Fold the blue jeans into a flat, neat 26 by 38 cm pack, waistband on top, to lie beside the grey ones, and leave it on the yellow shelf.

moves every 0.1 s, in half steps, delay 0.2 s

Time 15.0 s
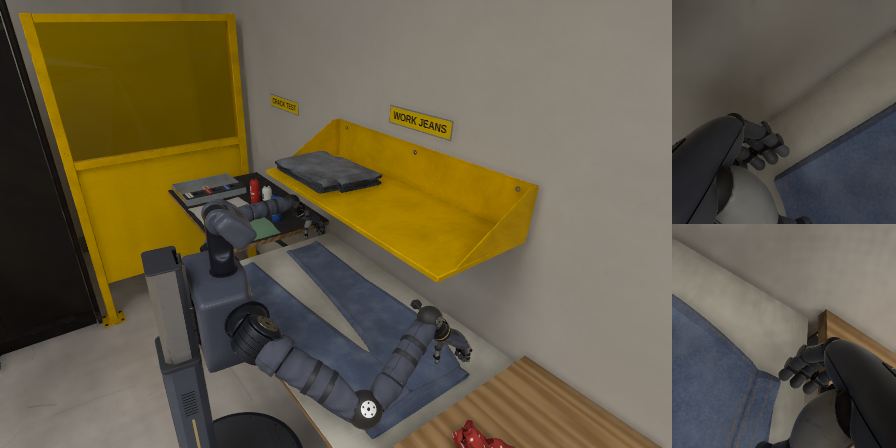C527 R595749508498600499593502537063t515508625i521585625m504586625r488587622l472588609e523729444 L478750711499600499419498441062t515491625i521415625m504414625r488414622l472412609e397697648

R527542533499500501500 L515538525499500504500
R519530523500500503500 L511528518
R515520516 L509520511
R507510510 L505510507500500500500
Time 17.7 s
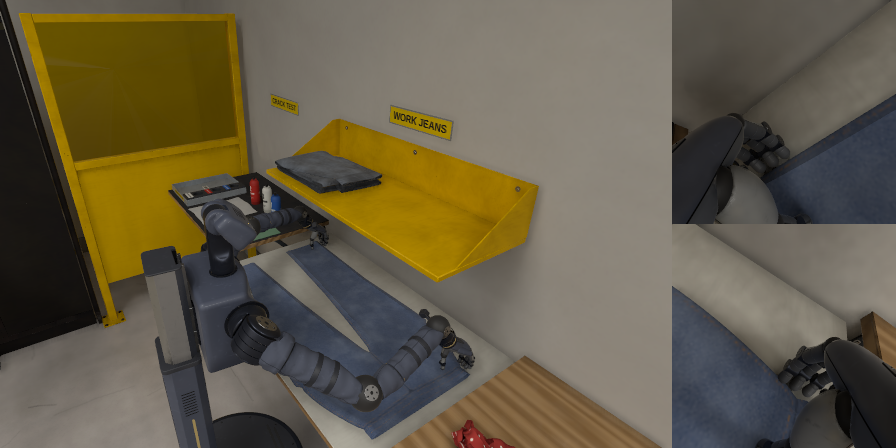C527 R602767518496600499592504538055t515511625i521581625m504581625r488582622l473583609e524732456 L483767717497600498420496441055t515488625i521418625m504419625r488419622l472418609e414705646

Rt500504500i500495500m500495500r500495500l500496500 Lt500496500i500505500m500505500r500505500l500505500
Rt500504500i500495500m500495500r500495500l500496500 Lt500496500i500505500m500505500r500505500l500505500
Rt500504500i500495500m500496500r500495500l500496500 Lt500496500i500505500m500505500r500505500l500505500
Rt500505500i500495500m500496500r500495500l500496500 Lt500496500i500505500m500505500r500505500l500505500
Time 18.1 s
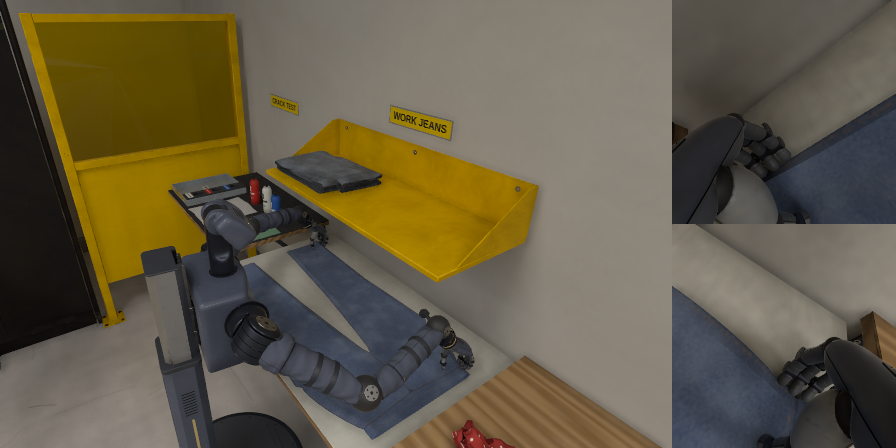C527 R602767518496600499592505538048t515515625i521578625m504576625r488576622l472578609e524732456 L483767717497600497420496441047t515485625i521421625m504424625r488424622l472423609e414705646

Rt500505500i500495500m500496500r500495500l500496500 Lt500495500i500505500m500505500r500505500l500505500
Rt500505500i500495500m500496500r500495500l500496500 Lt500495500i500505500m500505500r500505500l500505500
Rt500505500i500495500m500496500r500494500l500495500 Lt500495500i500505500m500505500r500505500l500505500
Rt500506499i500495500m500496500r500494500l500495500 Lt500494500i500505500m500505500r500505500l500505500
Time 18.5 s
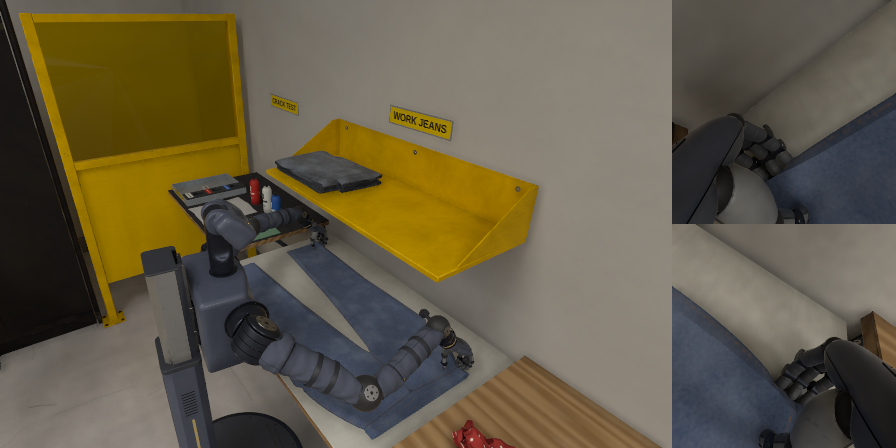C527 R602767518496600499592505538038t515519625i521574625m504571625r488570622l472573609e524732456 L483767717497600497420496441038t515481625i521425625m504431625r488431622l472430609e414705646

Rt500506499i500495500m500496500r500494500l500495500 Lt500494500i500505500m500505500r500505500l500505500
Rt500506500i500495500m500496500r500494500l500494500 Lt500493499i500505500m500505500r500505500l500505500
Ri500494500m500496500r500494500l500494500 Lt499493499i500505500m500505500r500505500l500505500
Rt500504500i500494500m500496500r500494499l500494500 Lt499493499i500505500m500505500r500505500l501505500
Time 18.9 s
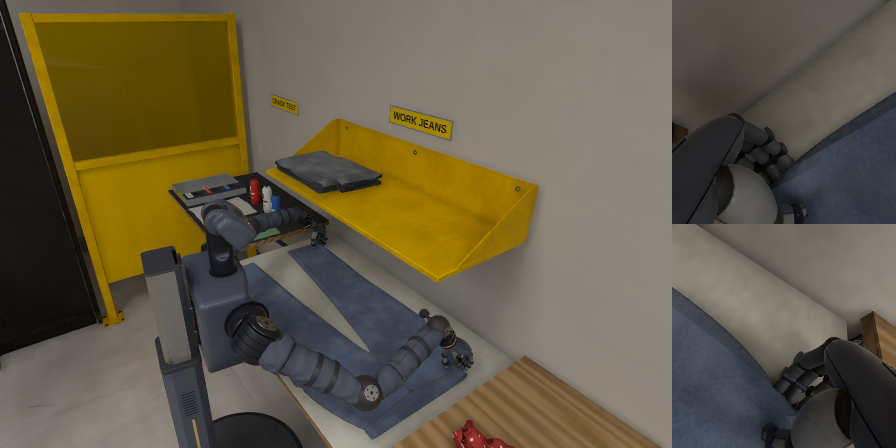C527 R602767518495600499592505538028t515525624i521569626m504565625r488563622l472567609e524732456 L483767717497600497420496441028t516476625i521430625m504437625r488437622l472436609e414705646

Rt500506500i500494500m500496501r500494499l500494500 Li500506500m500505500r500505500l501505500
Rt500507499i500494499m500496500r500494500l500494500 Lt500495500i500506500m500505500r500505500l500505500
Rt500507500i500494500m500495500l500494500 Lt500495500i500506500m500505500r500505500l500505500
Rt500503500i500494500m500494500r500495500l501494500 Lt500495500i500506500m500505500r500505500l500505500
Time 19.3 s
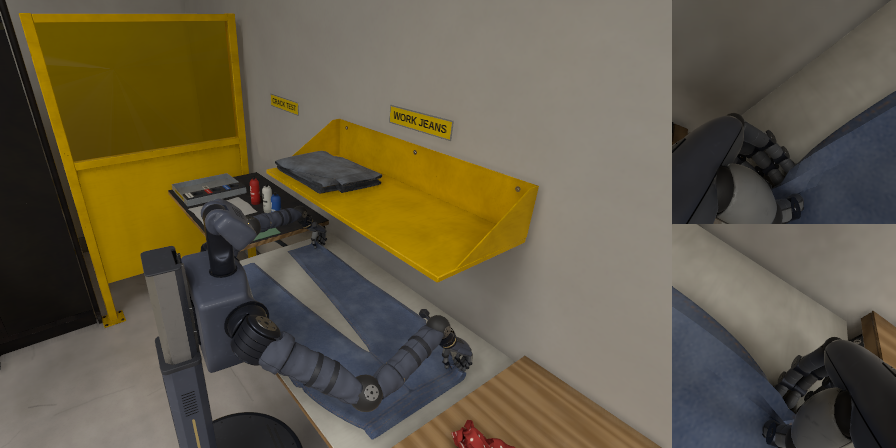C527 R602767518495600498592505538019t515527625i521563626m504561626r488556621l472559610e524732456 L483767717497600497420496441016t515471624i521436626m504443625r488443622l473443609e414705646

Rt500503499i500495500m500495500r500494500l501494500 Lt500494500i500506500m500506500r500505500l500505500
Ri500493500m500494500r500494500l501495500 Lt500493500i500507500m500506500r500506500l500504500
Rt500503499i500493499m500494499 Lt500492499i500507499m500506499
Ri500492498m500493499r500498499 Lt500497499i500508499
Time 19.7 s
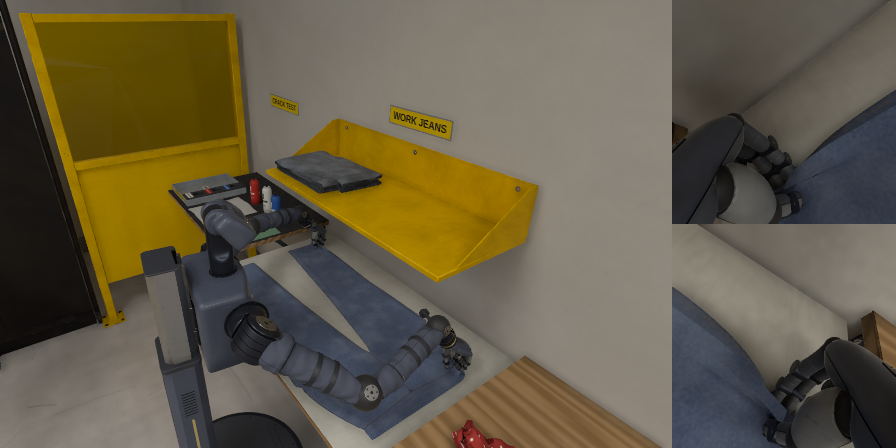C527 R602767518495600498592505538013t515528625i521556626m504554626r487549622l473551610e524732457 L483767717496600497420495441005t515467625i521444626m504449626r488450622l472450609e414705646

Rt500506499i500496499m500498499 Li500507499
Rt501517496i499493498m500497498 Lt500495499m500502499
Rt503528491i499488495m500495497 Lt501483495i499506497m500504497
Rt504533487i498484493m501492496 Lt502472490i499511495m501507496
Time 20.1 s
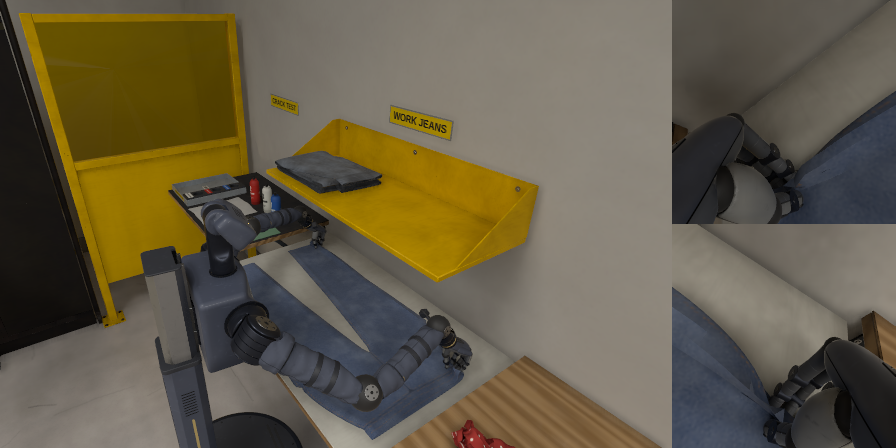C527 R602767518495600498592505538007t515528625i521550625m504550625r487547622l473549610e524732457 L483767717496600497420495441002t515467625i521449626m504451626r488453622l472451609e414705646

Lt504465485i498516493m501510495
Rt503530487
Rt503531487i496484493m500490496 Li497517492
Lt501468485
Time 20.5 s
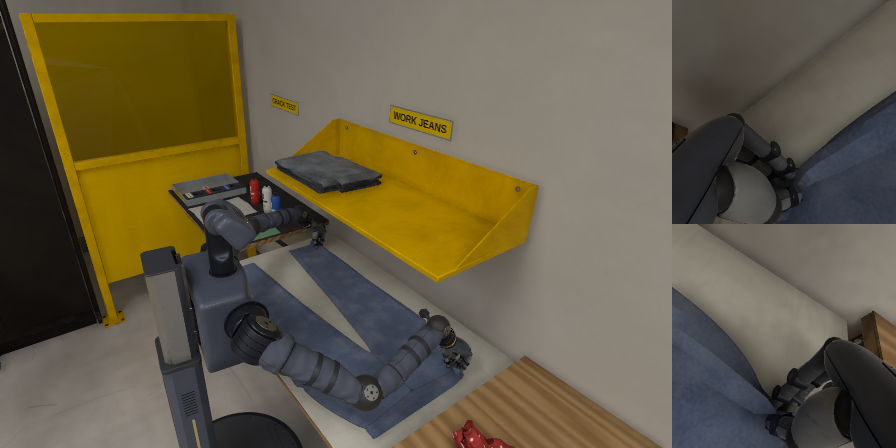C527 R602767518495600498592505538000t515534624i523548625m505550625r487547622l473549610e524732457 L483767717496600497420495441000t517463625i524448626m503452625r488453622l472451609e414705646

R501506499t503532486i496484492m500490495
Rt503533486m501490495 Li501519492
hold
hold
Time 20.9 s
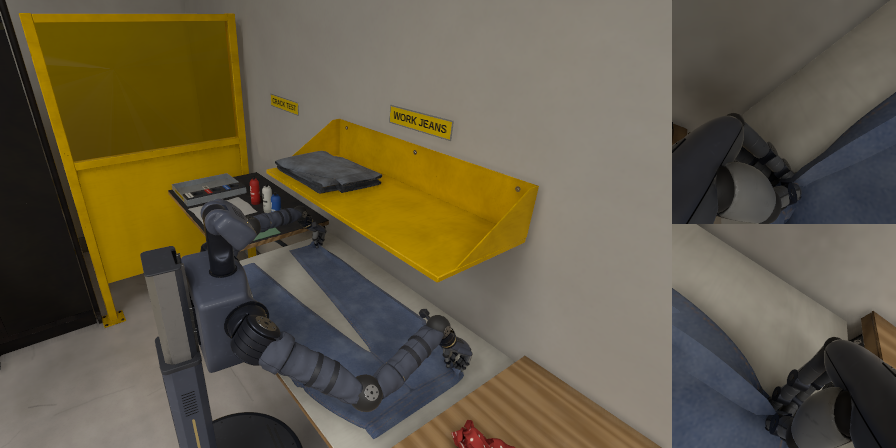C527 R602767518495600499592505538000t515533624i522548625m504549626r487547622l473549610e524732456 L483767717496600497419495441000t516461624i517446626m502454625r488453622l472451609e414705646

hold
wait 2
R499500499499500499500 L497498500
R496492496500500497500 L493488496501500499500
R493482493501498496500 L487474493503500497500
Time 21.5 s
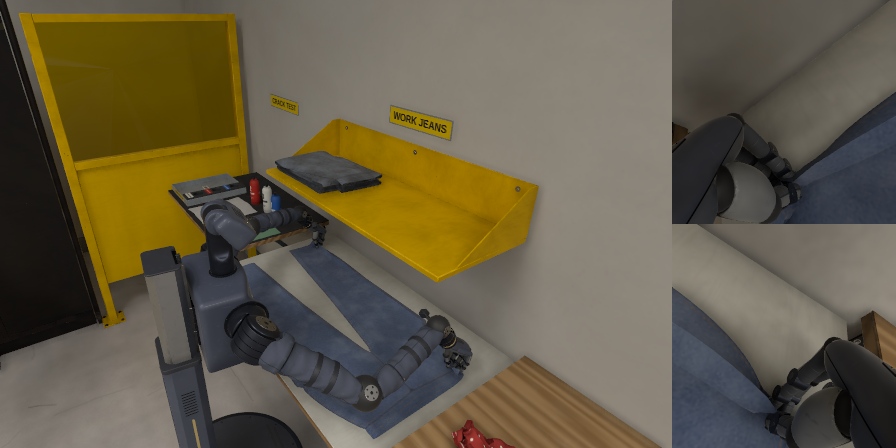C527 R602766518495600498592505538000t516534624i522549625m508549626r487547622l473549610e524732456 L483767717496600497419495441000t517461624i519446626m502454625r488453622l472451609e414705646

R490470490504498493500 L483462489504500496500i501520491
R484460488504498493500i496482492 L478452485505500491500
R480458484504498493500t503532486 L472446483505500491500
R478456482504496490500 L468444481505500491500
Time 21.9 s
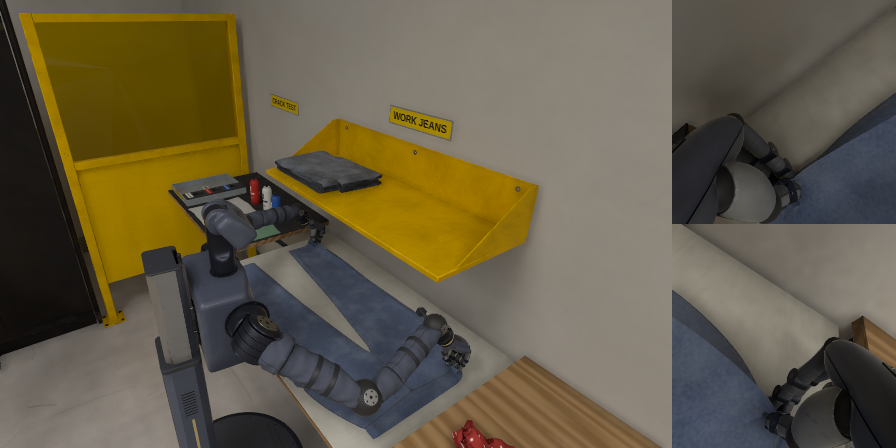C527 R600762516499600500592501539000t516534625i522549625m508549626r487547622l473549610e523733453 L480761715499600499419499441000t517460624i519446626m502453625r488453622l472451609e406703647

R479456481504496490500 L467446480505500491500
R475458480505496491500 L465446479505500491500
R474460478505496491500 L464448477507500493500
R472462477504496493500 L461450477507500493500
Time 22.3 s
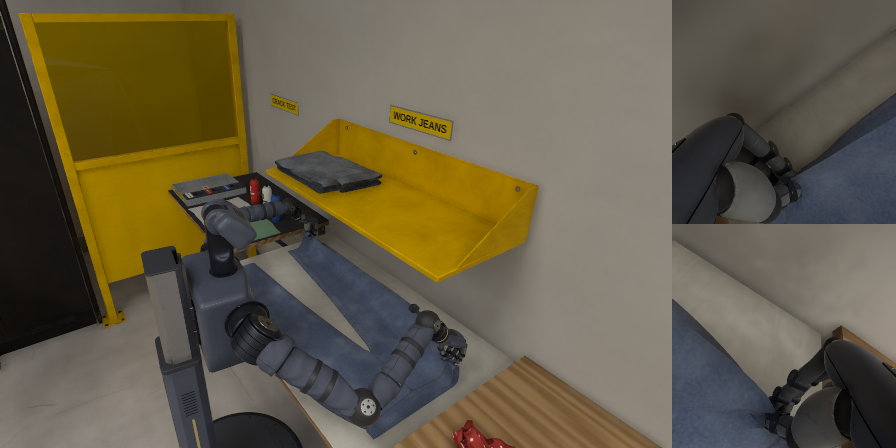C527 R596753513506600503591493541000t516534625i522548625m508549626r487547622l473549610e521733445 L474749711505600504420507441000t517460624i519446626m502453625r488453622l472451609e390698647

R472464477504494493500e488490457 L461452477505500491500
R471466476504494490500e487488452 L459452476505502491500
R469466474505496491500 L459454473505502491500
R468468473504496493500 L457456473504502493500
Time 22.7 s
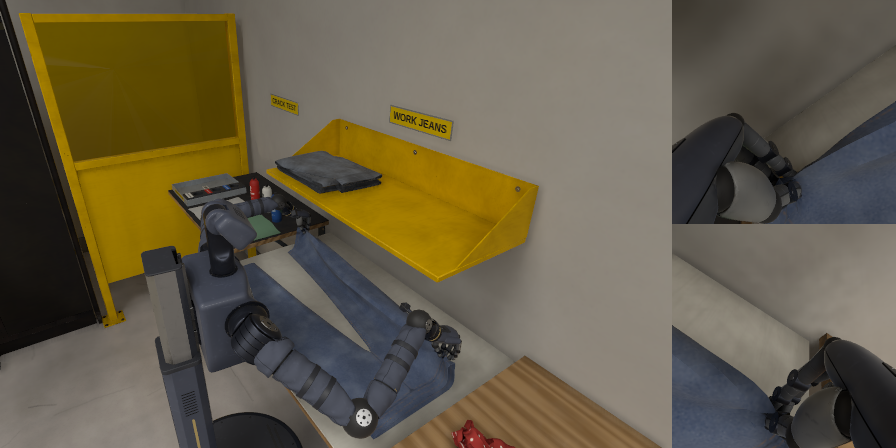C527 R590745509513599507589486544000t516534625i522548625m508549626r487547622l473549610e518732436 L466739706511599509420514442000t517460624i519445626m502453625r488453622l472451609e376695645

R469468474504496493500 L457458473504500493500
R471474478504496493500 L461464477504500493500
R475478480503496494500 L467470480503500494500
R482486484501496496500 L474478484503500497500
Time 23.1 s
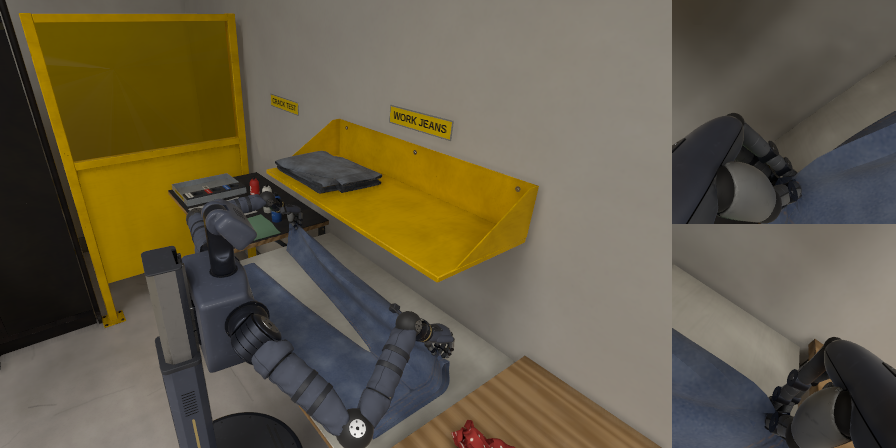C527 R583738504519598510586479546000t516534625i522548625m508549626r487547621l473549610e515730427 L458730700517598512421521443000t517460624i519445627m502453625r488453622l472451609e364693640

R488490486 L483486489503500497500e480504489
L490492496
R500496497
hold
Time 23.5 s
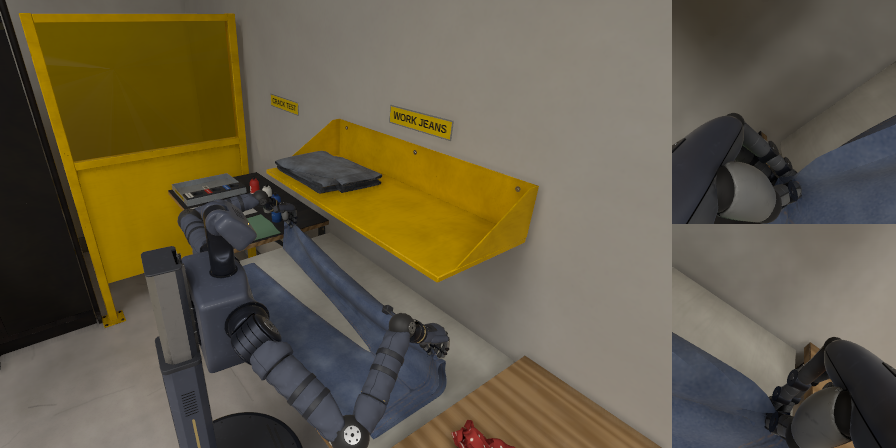C527 R579736501521597512585476548000t516534625i522549625m508549626r487547621l473549610e512729421 L453727697520597514421524444000t517460624i520445627m502453625r488453622l472451609e357692636

R501498499501500499500
hold
hold
hold
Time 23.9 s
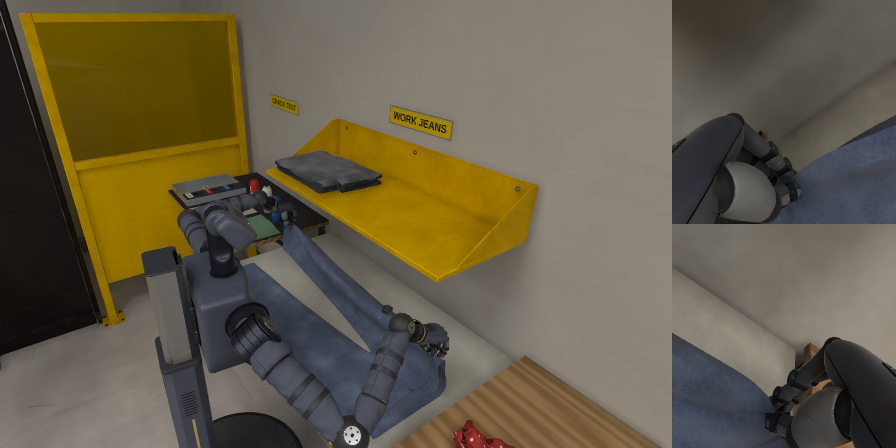C527 R579736502521597512584476548000t516534625i522549625m508549626r487547621l473549610e512729421 L453726697520597514421524444000t517460624i520445627m502453625r488453622l472451609e356692635

hold
hold
hold
hold
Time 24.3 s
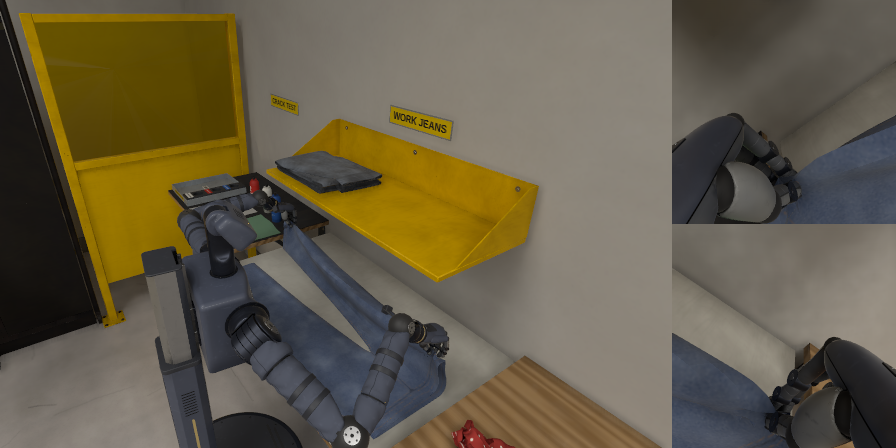C527 R579736502521597512584476548000t516534625i522549625m508549626r487547621l473549610e512729421 L453726697520597514421524444000t517460624i520445627m502453625r488453622l472451609e356692635

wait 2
R497496494 L493492499501500499500
R493492490501498499500 L486486492
R484486485504498496500 L475480485504502496500
R478484482504496493500 L468476481504502493500
R472482477505496491500 L458472475505500491500
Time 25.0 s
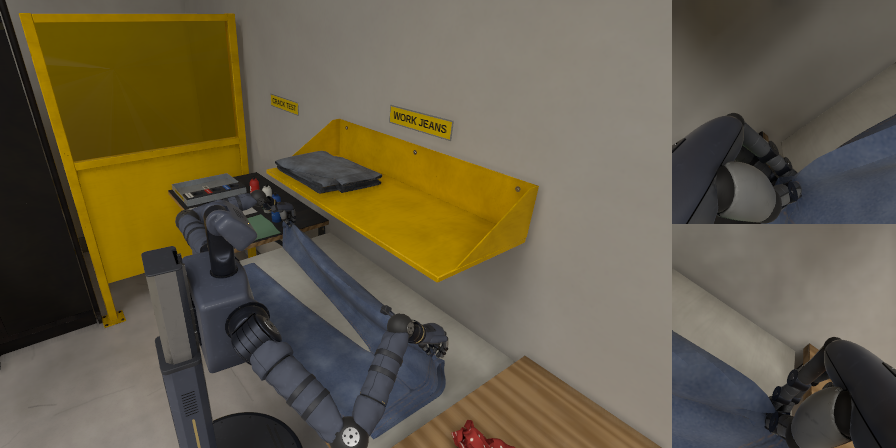C527 R577734500522597513584474548000t516534625i522549625m508549626r487547621l473549610e510728418 L451724695521597515421526444000t517460624i520445627m502453625r488453622l472451609e353692633

R468482473505496491500 L452470469507500490500
R462484470507494490500 L446474467507502490500e444508451
R461486469507494490500 L443480464507502490500e444514446
R462490470507494490500 L443488464507500490500e447512443
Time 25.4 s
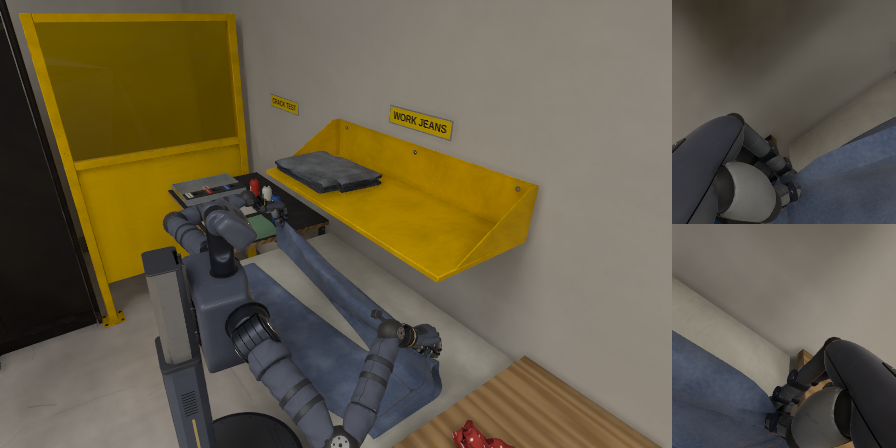C527 R570731495528594518580466550000t516534625i522549625m508549626r487547621l473549610e503724408 L441719689528594519423534446000t517460624i520445627m502453625r488453622l472451609e342692624

R462496473507492490500e444470448 L445494465507500490500
R464502475505492491500e444514470 L446502467505502491500
R464506472504492493500 L445510465505502494500
R466512472504494493500 L446518467505502494500
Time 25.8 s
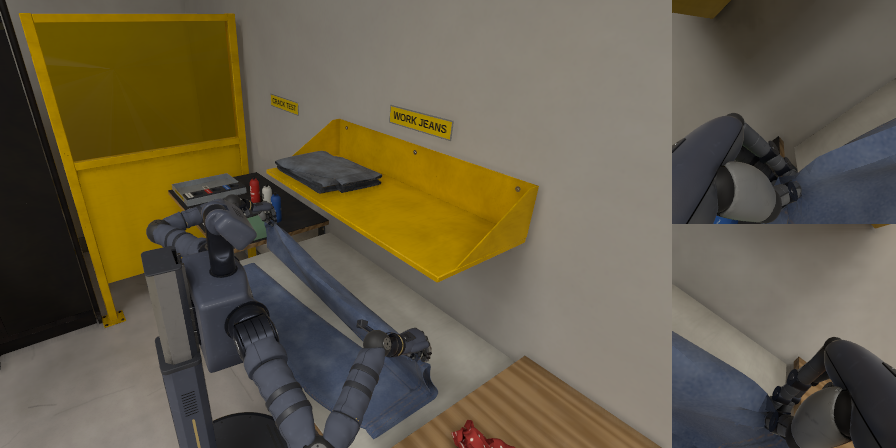C527 R563730491534591524575459552000t516534625i522549625m508549626r487547621l473549610e494718399 L431718682534591523425541448000t517460624i520445627m502453625r488453622l472451609e334693614

R466518472505494494500 L446526467504502493500
R468520473505494494500 L449530469504500493500
R468522473503494494500 L451532471504500493500
R468522473503496494500 L452534469504502496500e485552437
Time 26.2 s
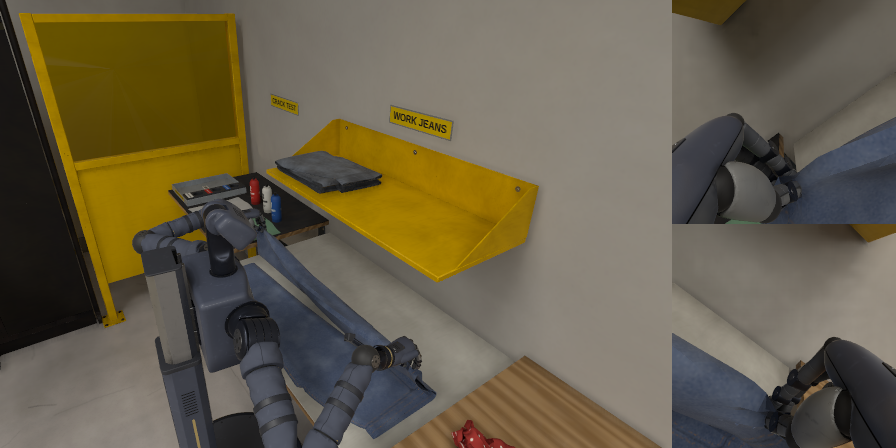C527 R555733486536589529570454554000t516534625i522549625m508549626r487547621l473549610e480728396 L420722674539589526426546451000t517459624i520445627m502453625r488453622l472451609e325698600

R469522474504496496500 L452534469503502497500
R477518478503496497500 L459528476503500497500
R482514484 L471522484501502499500e493514461
R485514486500498500500 L478518485e489458476
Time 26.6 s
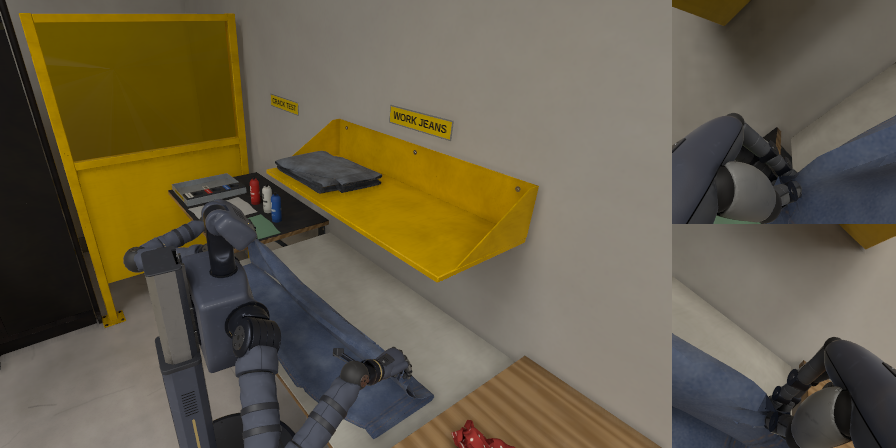C527 R548738480539586533566449555000t516534625i522549625m508549626r487547621l473549610e463737396 L410730667542586528428551453000t517459624i520445627m502453625r488453622l472451609e321709583

R488512486 L480516487500502497500e484396482
R488512486501498499500 L478516488
R488512486e479502502 L476518494e500396500
R488512489e473500497 L479520497e505396510
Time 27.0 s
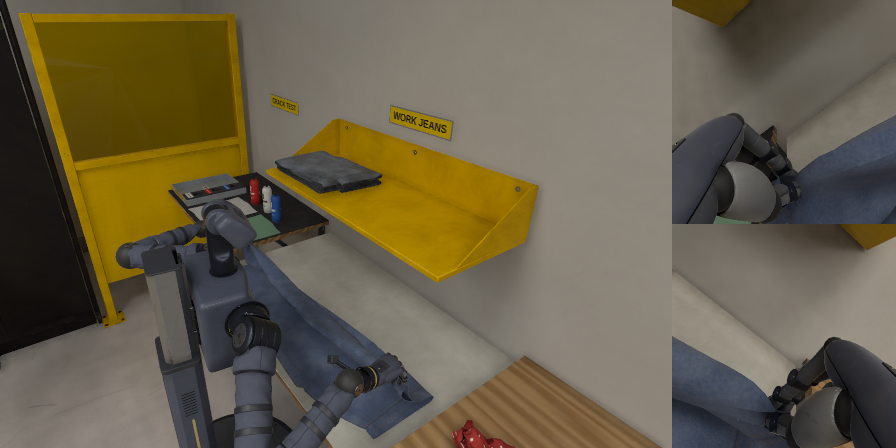C527 R545740478538586533565449556000t516534625i522549625m508549626r487547621l473549610e458737395 L407733663544586527428551454000t517459624i520445627m502453625r488453622l472451609e319699579

R488512489501498499500 L482518502e506418511
R491510489 L489508503e504472504
R494506492 Le500496500
hold
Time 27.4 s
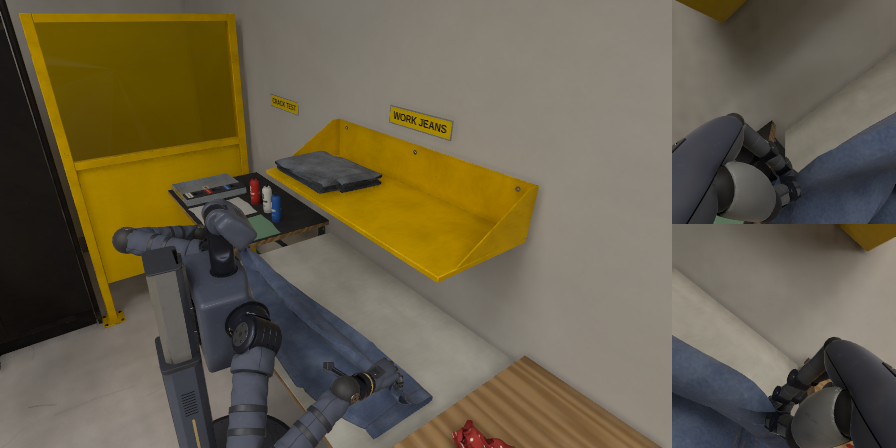C527 R542743476539585535564448557000t517534625i522549625m508549626r487547621l473549610e451737395 L403737662544586527428552454000t517459624i520445627m502453625r488453622l472451609e319683580

hold
hold
hold
hold
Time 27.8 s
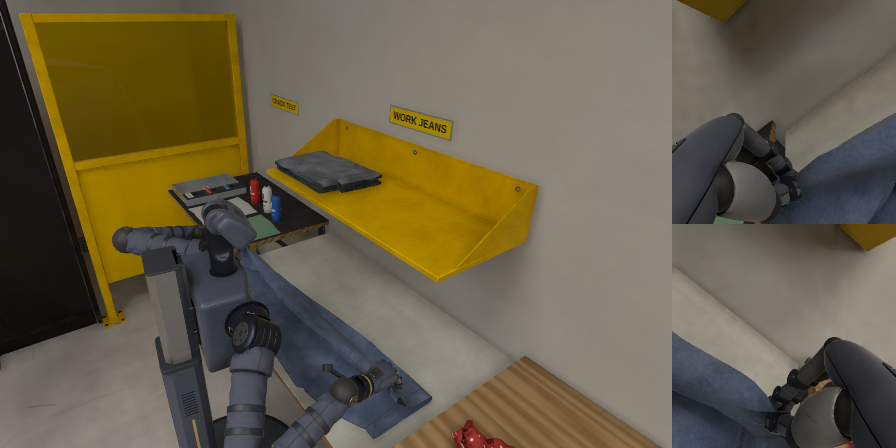C527 R542743476539585535564448557000t517534625i522549625m508549626r487547621l473549610e450737395 L403737662544586527428552454000t517459624i520445627m502453625r488453622l472451609e319683580

hold
hold
hold
hold
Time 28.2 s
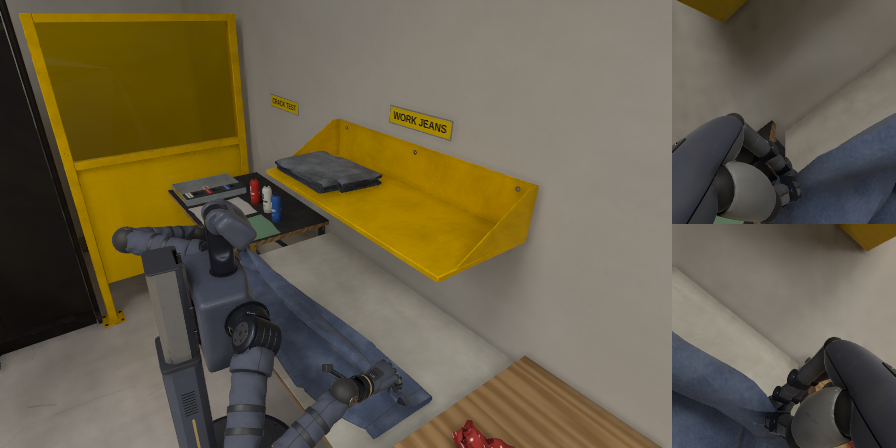C527 R542743476539585535564448557000t517534625i522549625m508549626r487547621l473549610e450737395 L403737662544586527428552454000t517459624i520445627m502453625r488453622l472451609e319683580

hold
R501500499
R503500500 L500500503 B499500500
R507500501 L503500506 B497500500
R509500502 L507498507 B495500500
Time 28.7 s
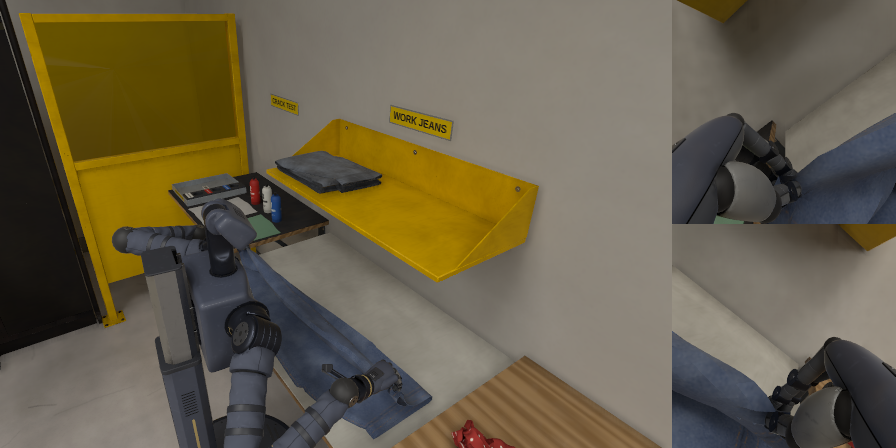C527 R542744476539585535564448557000t517534625i522549625m508549626r487547621l473549610e450737395 L403737662544586527428552454000t517459624i520445627m502453625r488453622l472451609e319683580

R513500504 L509498508 B494500500
R516498504 L512498508 B493500500
R519498506 L516500509 B491500500
R522500509 L519500512 B489500500
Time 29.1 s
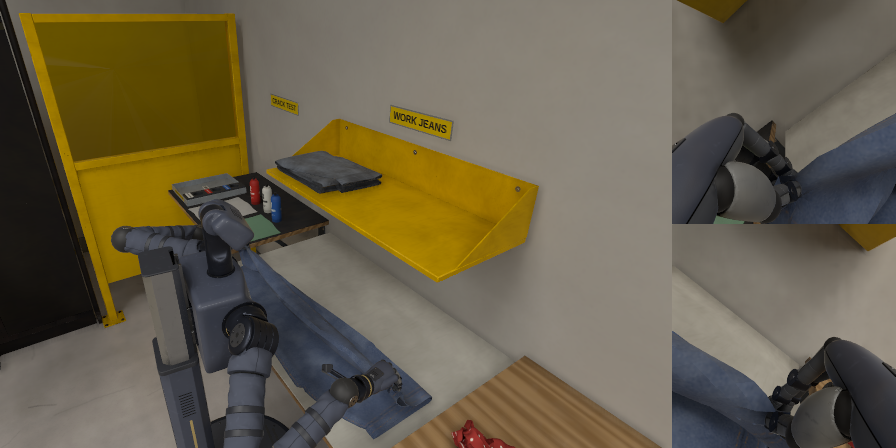C527 R542744476539585535564448557000t517534625i522549625m508549626r487547621l473549610e451737394 L403737662544586527428552454000t517459624i520445627m502453625r488453622l472451609e318683581

R523498510 L519498512 B488500500
R526498510 L520498513 B487500500
R527500512 L525500515 B485500500
R527500512 L526500516 B484500500
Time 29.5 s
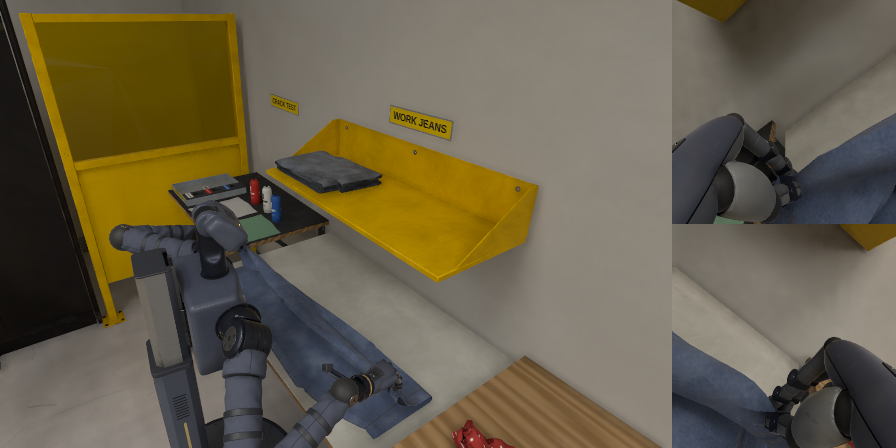C527 R542744476539586535564448557000t517534625i522549625m508549626r487547621l473549610e452737393 L403737662544586527428552454000t517459624i520445627m502453625r488453622l472451609e315683583

R529498510 L525498515 B484500500
R532498513 L527498515 B484500500
R533498514 L529498516 B484500500
R532498513 L529498516 B484500500
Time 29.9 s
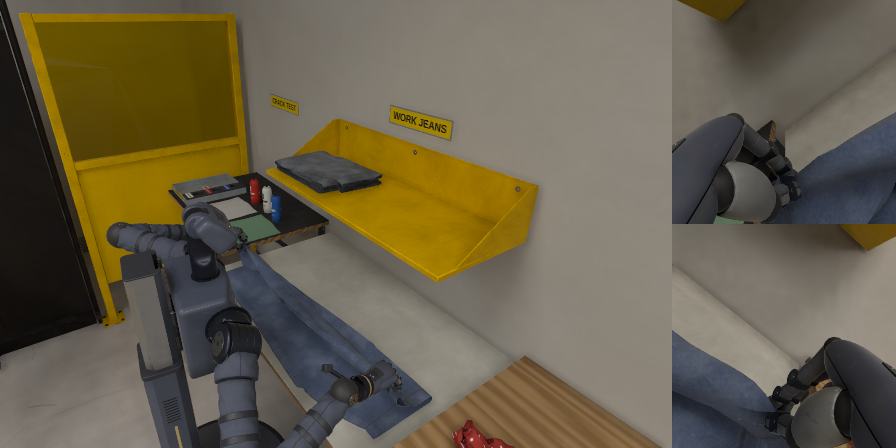C527 R541744476539586535564448557000t517534625i522549625m508549626r487547621l473549610e454737390 L403737662544586527428552454000t517459624i520445627m502453625r488453622l472451609e311682587

R530498512 L526500516 B484500500
R529500513 L526500516 B484500500
R529500513 L526498513 B484500500
R530500512 L526498513 B485500500
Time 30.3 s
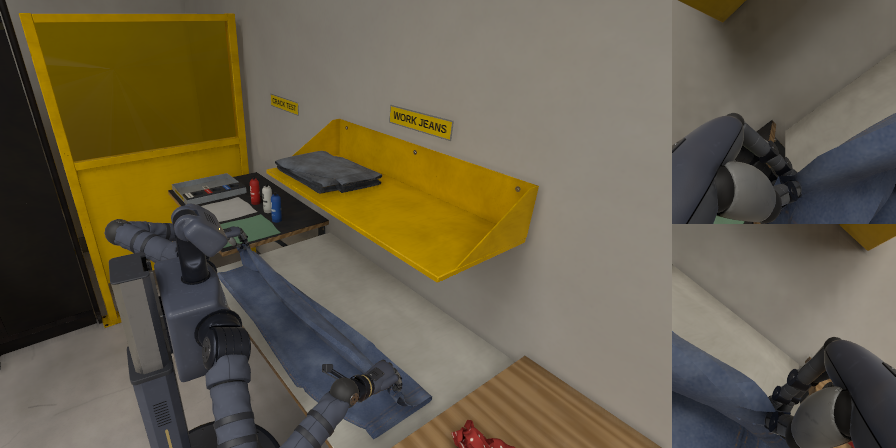C527 R542744476539586535564448557000t517534625i522549625m508549626r487547621l473549610e455736389 L403737663544586527428552454000t517459624i520445627m502453625r488453622l472451609e308682591

R526498510 L523498513 B486500500
R524498509 L520500513 B488500500
R523498508 L517500511 B489500500
R520500508 L516500509 B490500500
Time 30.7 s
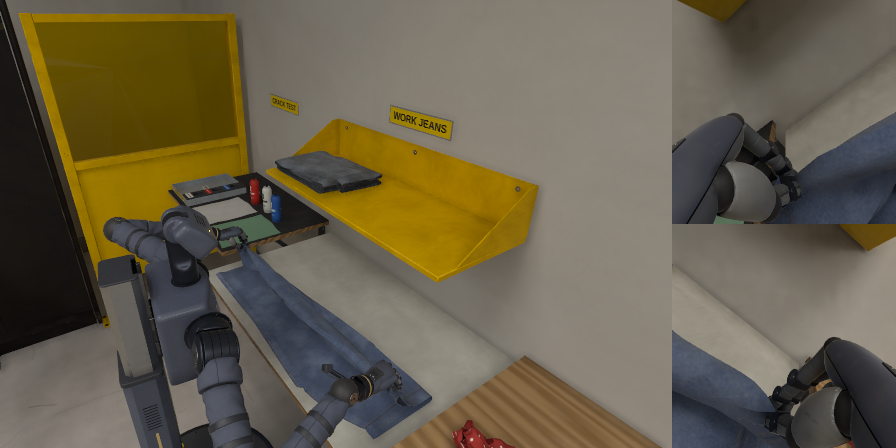C527 R541744476539586535564448557000t517534625i522549625m508549626r487547621l473549610e456735387 L403737662544586527428552454000t517459624i520445627m502453625r488453622l472451609e305681594

R517500508 L514498508 B491500500
R514498505 L510498507 B493500500
R511498502 L509498505 B495500500
R510500501 L507500504 B496500500
